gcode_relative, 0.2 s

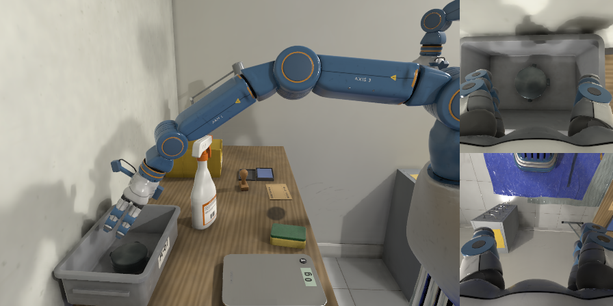R 447 25 371, 0 0 -100, 0 100 0, 115, tips 0 -72 116, 15 70 117, -15 70 117. L 20 896 140, -2 54 -84, 100 1 -1, 115, tips 0 72 116, 15 -71 117, -15 -71 117. Camera -639 607 520, 94 6 -32, 6 -100 -1

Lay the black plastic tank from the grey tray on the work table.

T2 G91 G1 X-4.2 Y0.3 Z-6.8 A0.2 B-0.5 C0.5 S114.6
